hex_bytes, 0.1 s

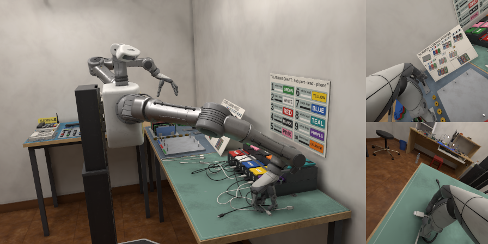R 285 628 1050, 11 98 -13, -99 10 -9, 6, tips 17 34 123, 18 67 124, 7 47 80, -11 44 71. L -120 300 1985, 0 100 0, -97 0 -24, 104, tips 9 10 133, 25 -112 135, 6 -113 135, -11 -113 131. Base. Camera 633, -1 24 97, 100 5 0

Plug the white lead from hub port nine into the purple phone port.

80680180C800800800EED800800800800800800800800800800800800800800800800800800000800800800800800800800800800800800800800800800
